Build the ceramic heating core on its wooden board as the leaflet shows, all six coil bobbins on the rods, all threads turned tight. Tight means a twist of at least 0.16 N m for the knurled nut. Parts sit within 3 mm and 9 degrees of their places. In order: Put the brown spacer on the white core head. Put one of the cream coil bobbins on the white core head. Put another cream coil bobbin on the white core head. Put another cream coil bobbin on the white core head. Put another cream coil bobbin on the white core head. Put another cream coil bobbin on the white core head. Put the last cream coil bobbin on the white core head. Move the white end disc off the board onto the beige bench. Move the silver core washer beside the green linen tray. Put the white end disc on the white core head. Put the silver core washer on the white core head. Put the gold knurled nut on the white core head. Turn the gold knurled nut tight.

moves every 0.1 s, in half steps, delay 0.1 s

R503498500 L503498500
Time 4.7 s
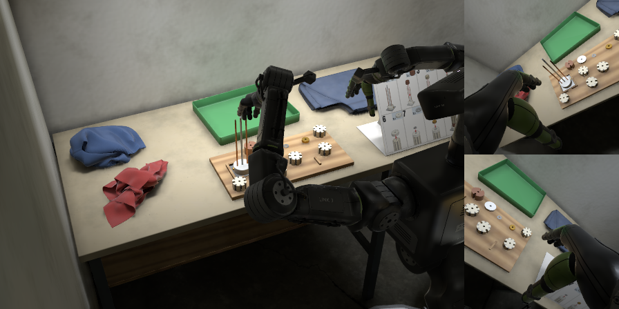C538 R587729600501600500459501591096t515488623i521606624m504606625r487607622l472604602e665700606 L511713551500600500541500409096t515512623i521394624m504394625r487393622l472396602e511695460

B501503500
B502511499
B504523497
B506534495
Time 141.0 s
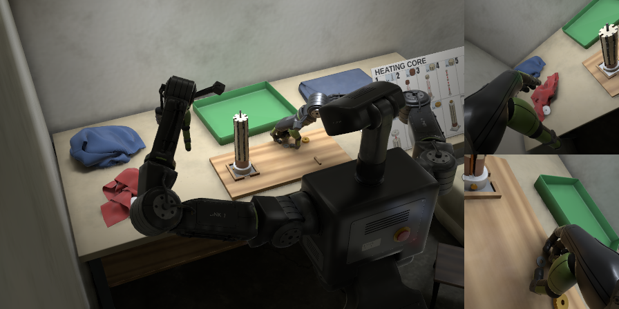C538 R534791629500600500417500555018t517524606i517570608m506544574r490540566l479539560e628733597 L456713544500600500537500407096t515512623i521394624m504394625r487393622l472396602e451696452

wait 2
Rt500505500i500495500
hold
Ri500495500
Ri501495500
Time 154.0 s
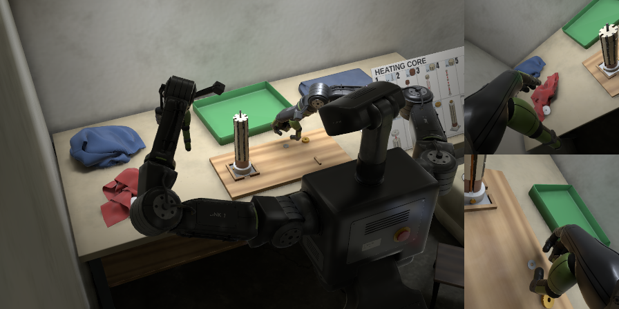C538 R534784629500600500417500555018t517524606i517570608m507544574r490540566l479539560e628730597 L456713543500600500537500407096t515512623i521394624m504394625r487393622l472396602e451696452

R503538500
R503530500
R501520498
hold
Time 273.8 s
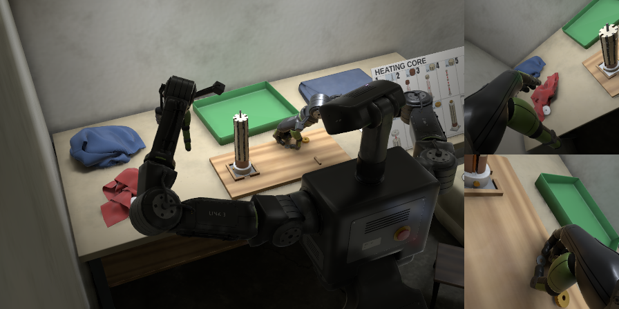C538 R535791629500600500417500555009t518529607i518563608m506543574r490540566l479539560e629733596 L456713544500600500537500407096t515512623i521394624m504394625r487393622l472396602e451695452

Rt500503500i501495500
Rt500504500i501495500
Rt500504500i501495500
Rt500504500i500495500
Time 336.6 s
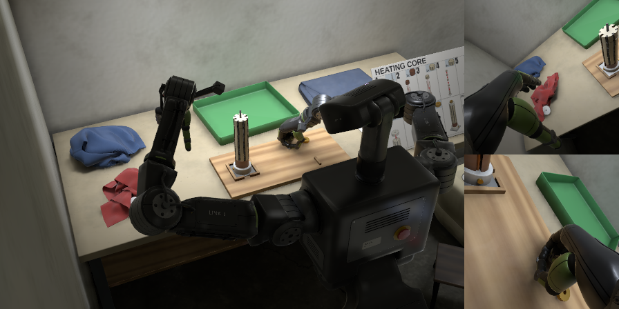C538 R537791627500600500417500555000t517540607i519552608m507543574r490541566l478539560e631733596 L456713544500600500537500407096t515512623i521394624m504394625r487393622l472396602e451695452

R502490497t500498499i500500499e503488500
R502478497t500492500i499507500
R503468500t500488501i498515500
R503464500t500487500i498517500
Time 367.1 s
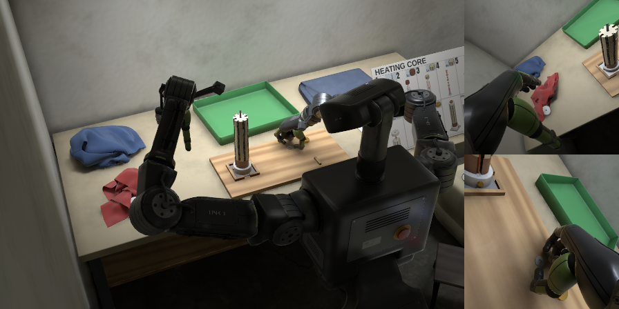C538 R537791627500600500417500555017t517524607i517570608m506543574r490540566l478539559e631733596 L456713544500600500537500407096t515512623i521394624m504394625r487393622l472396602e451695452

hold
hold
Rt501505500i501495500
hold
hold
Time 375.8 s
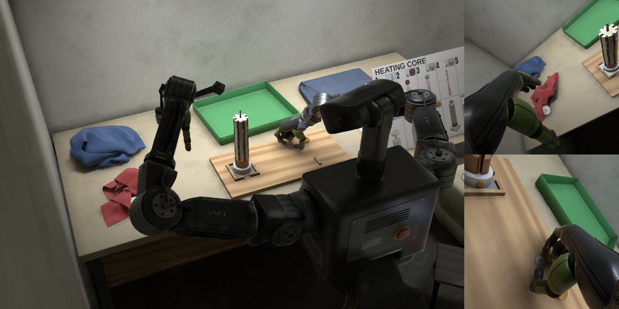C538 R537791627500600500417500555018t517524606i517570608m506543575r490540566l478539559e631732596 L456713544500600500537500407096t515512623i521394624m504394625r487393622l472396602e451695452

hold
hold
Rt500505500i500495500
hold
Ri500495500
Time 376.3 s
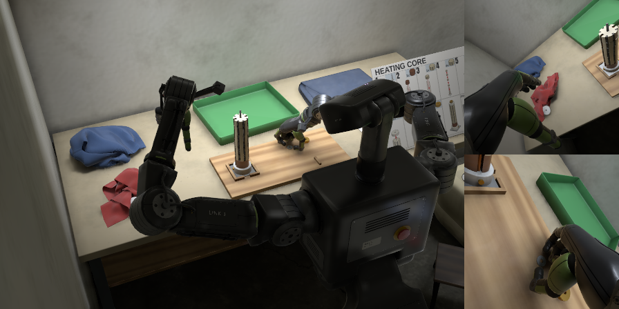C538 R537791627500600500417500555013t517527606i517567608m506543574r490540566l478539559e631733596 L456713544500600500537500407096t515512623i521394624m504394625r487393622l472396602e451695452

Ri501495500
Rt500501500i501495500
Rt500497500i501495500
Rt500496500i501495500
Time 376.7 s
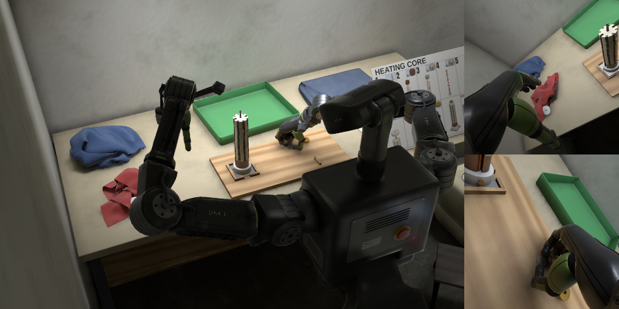C538 R537791627500600500417500555008t517529606i518561608m506543574r490540566l478539559e631733596 L456713544500600500537500407096t515512623i521394624m504394625r487393622l472396602e451695452

Ri501495500
Ri500495500
Ri500495500
Ri500495500
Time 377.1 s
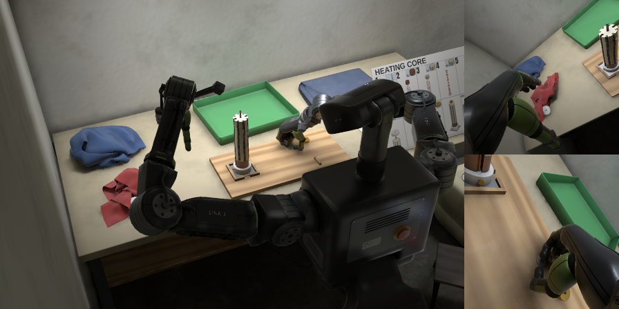C538 R537791627500600500417500555009t517526606i519556608m506543574r490540566l478539559e631733596 L456713544500600500537500407096t515512623i521394624m504394625r487393622l472396602e451695452

Rt500502500i500499499
Rt500505499i500497498m500500498r500501498l501500499
Rt500505500i500497499m500501500r500501500l501500500
Rt500505500
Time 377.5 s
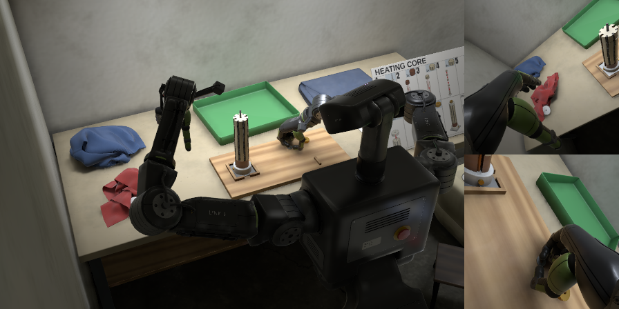C538 R537791627500600500417500555005t517529606i519553607m506543573r490540565l479539559e631733596 L456713544500600500537500407096t515512623i521394624m504394625r487393622l472396602e451695452

Rt500505501m500500501r500500501l500500501
Rt500505500
Rt500505500
Rt500505499
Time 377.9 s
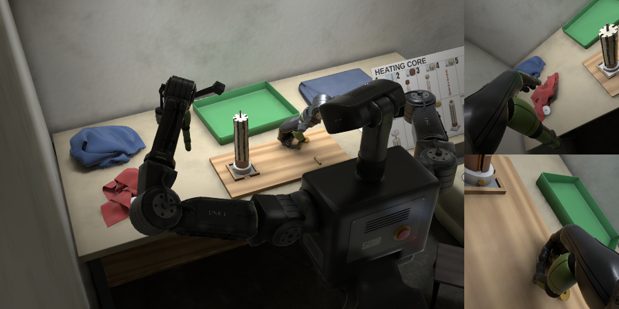C538 R537791627500600500417500555000t517535607i519551607m506543574r490540566l479539560e631733596 L456713544500600500537500407096t515512623i521394624m504394625r487393622l472396602e451695452

Rt500505500
Rt500505500
Rt500505500
Rt500501499
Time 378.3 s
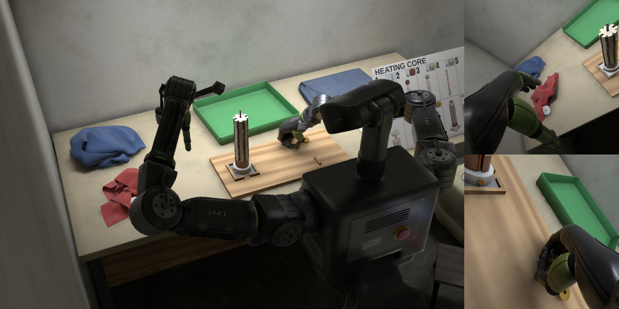C538 R537791627500600500417500555000t517540607i519552608m506543574r490540566l479539560e631733596 L456713544500600500537500407096t515512623i521394624m504394625r487393622l472396602e451695452

R503492500t500498499i500500499
R503480500t500493500i499507500
R504468498t500488500i498516500
R504462498t500487500i498517500
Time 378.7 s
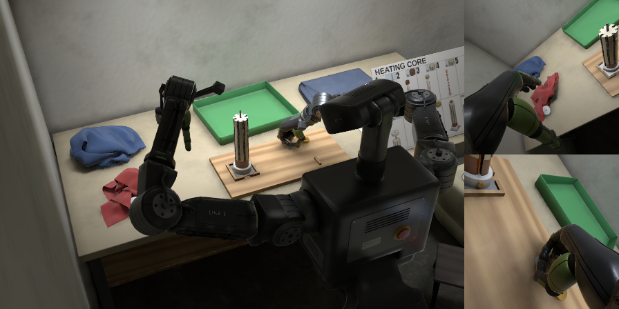C538 R537788627500600500417500555002t517534607i518558608m506543574r490540566l479539560e632731596 L456713544500600500537500407096t515512623i521394624m504394625r487393622l472396602e451695452

R501460498
R501464498t500495500e494476501
R501474498
Ri500501500
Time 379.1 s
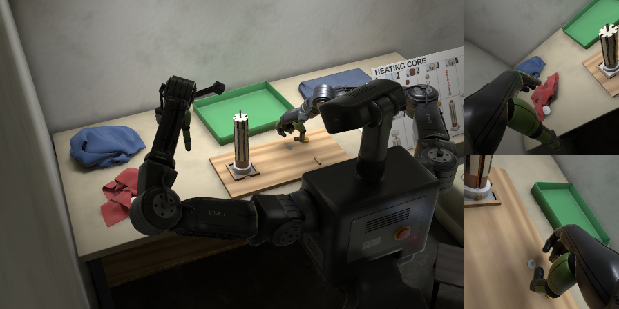C538 R537780627500600500417500555017t517524607i517570607m506543574r490540566l479539560e632727596 L456713544500600500537500407096t515512623i521394624m504394625r487393622l472396602e451695452

hold
hold
R503516500
R503534500
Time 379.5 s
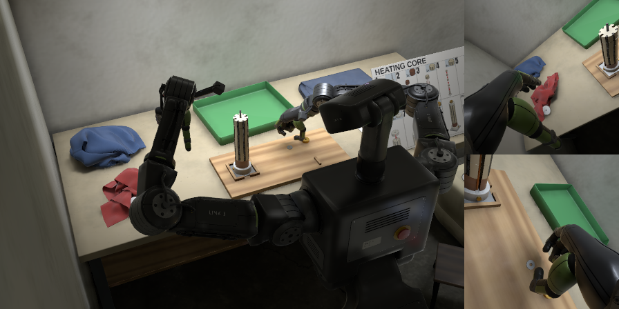C538 R537781627500600500417500555018t517524607i517570607m506543574r490540566l479539560e632727596 L456713544500600500537500407096t515512623i521394624m504394625r487393622l472396602e451695452

R503542500
R500538500
R501530498
R501518498
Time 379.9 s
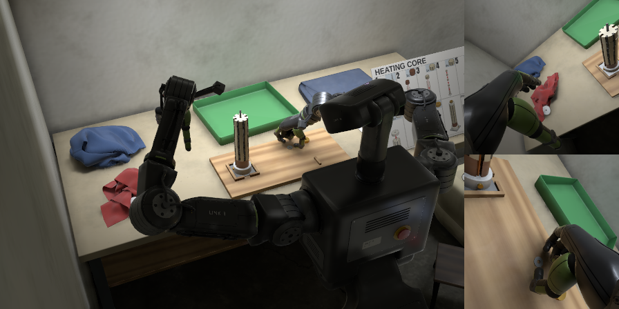C538 R537790627500600500417500555018t517524607i517570607m506543574r490540566l479539560e631731596 L456713544500600500537500407096t515512623i521394624m504394625r487393622l472396602e451695452

R503508500
hold
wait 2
Rt500505500i500495500
hold
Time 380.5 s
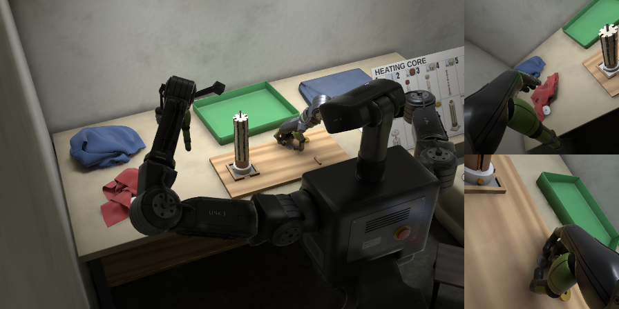C538 R537792627500600500417500555018t517524607i517570607m506543574r490540566l479539560e631733596 L456713544500600500537500407096t515512623i521394624m504394625r487393622l472396602e451695452

hold
Ri500495500
Ri500495500
Rt500497500i501495500
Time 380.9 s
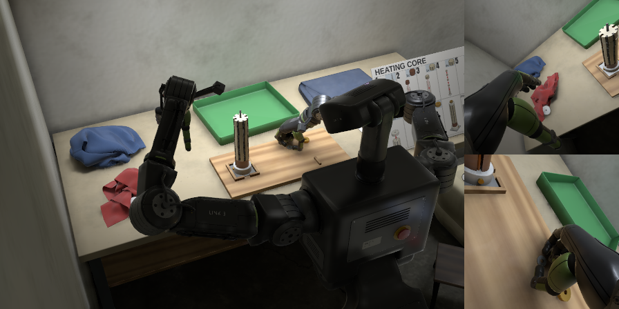C538 R537791627500600500417500555010t517529607i517565608m506543574r490540566l479539560e631733596 L456713544500600500537500407096t515512623i521394624m504394625r487393622l472396602e451695452

Rt500496500i501495500
Ri501495500
Ri500495500
Ri500495500
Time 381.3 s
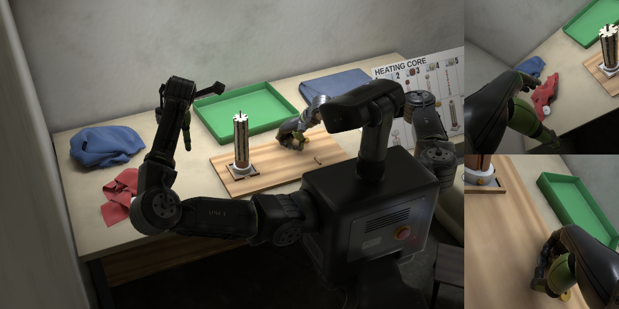C538 R537791627500600500417500555010t517526607i519559608m506543574r490540566l479539560e631733596 L456713544500600500537500407096t515512623i521394624m504394625r487393622l472396602e451695452

Ri500495500
R504498498i501495500
Rt500503499i500499499
Rt501506498i501498498m500500497r500500497l500500498
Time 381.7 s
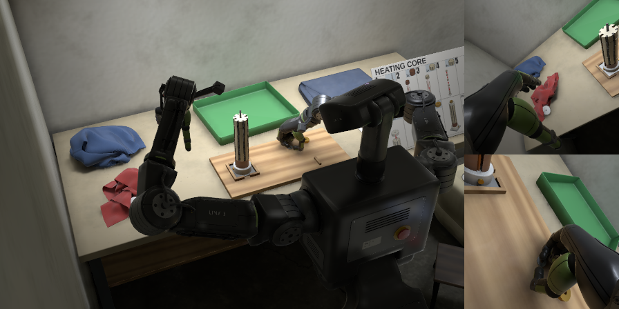C538 R537791627500600500417500555008t517526607i519553608m506543574r490540566l479539560e631733596 L456713544500600500537500407096t515512623i521394624m504394625r487393622l472396602e451695452

Ri500498498l501500497
Rm500500497r500500497
Rt500503501i500499501m500500502r500500502l500500502
Rt500504502i500500502
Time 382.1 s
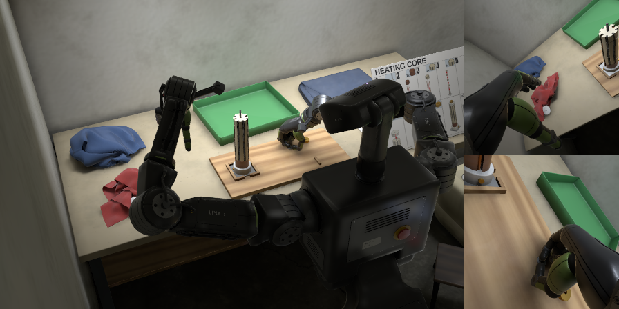C538 R537791627500600500417500555000t518532605i520551606m506543571r490540563l479539557e631733596 L456713544500600500537500407096t515512623i521394624m504394625r487393622l472396602e451695452

Rl500500502
Rt500505500
Rt500505500
Rt500505500
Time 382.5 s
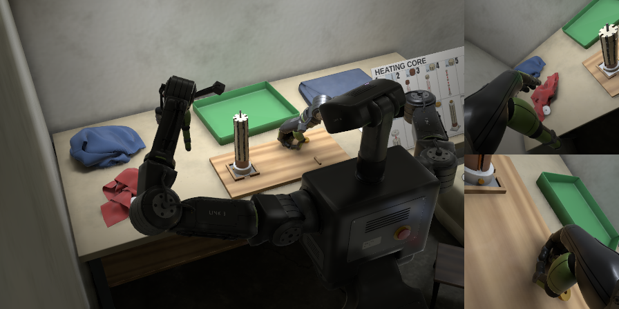C538 R537791627500600500417500555000t518536607i520551608m506543574r490540566l479539560e631733596 L456713544500600500537500407096t515512623i521394624m504394625r487393622l472396602e451695452

Rt500505500
Rt500505500
Rt500502498i500497498r500500499
R503492500t500500499i500499499
R503480500t500493500i499507500
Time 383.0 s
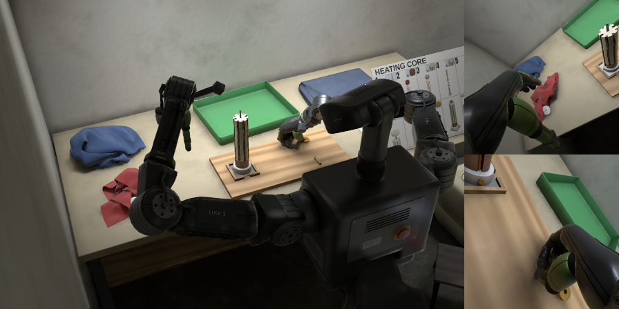C538 R537791627500600500417500555000t518540607i519552608m506543574r490540566l479539560e631732596 L456713543500600500537500407096t515512623i521394624m504394625r487393622l472396602e451695452

R501468498t499487500i498516500r500500501
R501462498t499486501i498517500
R503462500i498512500
R503464500t500494500
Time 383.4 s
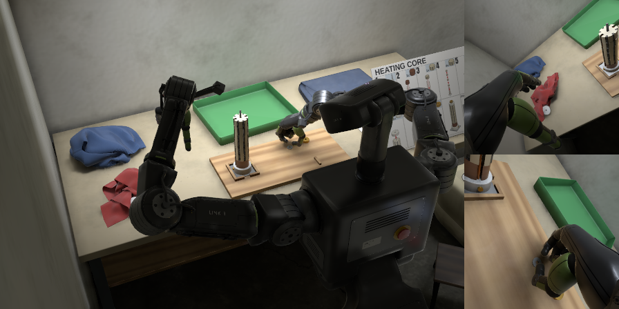C538 R537786627500600500417500555010t517529607i518565608m506543574r490540566l479539559e632730596 L456713544500600500537500407096t515512623i521394624m504394625r487393622l472396602e451695452

R503474500t500498499i500502500
R501486498
hold
hold
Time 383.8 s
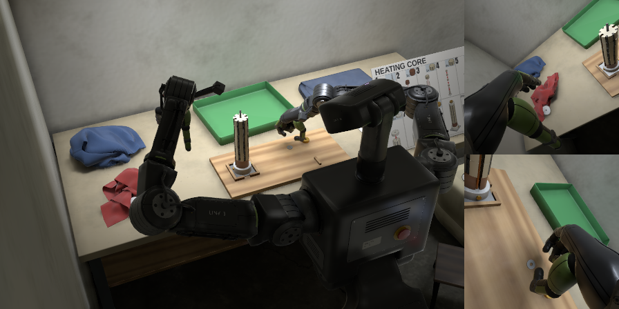C538 R537781627500600500417500555018t517524607i517570608m506543574r490540566l479539559e632728596 L456713544500600500537500407096t515512623i521394624m504394625r487393622l472396602e451695452

R503498500
R503506500e497496500
R503522500
R503534500
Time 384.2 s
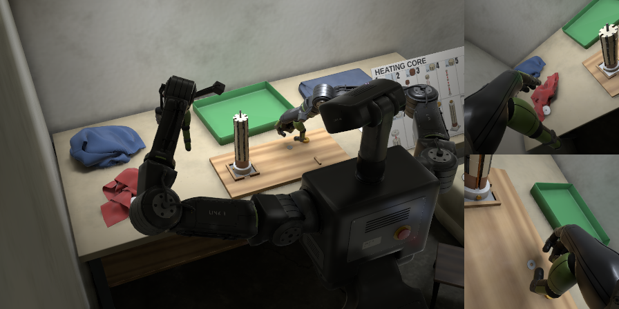C538 R537782627500600500417500555018t517524606i517570608m506543574r490540566l479539559e632728596 L456713544500600500537500407096t515512623i521394624m504394625r487393622l472396602e451695452

R504540498
R504534498
R503524500
R501512498
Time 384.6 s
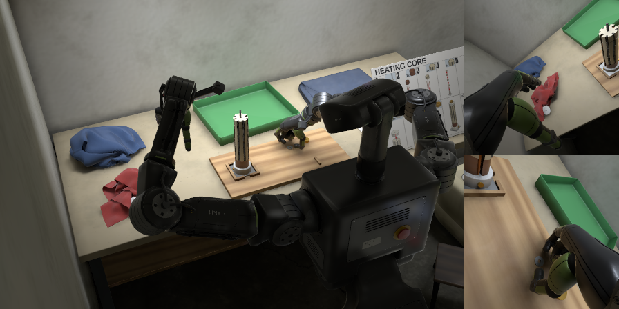C538 R537790627500600500417500555018t517524606i517570608m506543574r490540566l479539559e632732596 L456713544500600500537500407096t515512623i521394624m504394625r487393622l472396602e451695452

hold
hold
hold
Rt501505500i501495500
hold
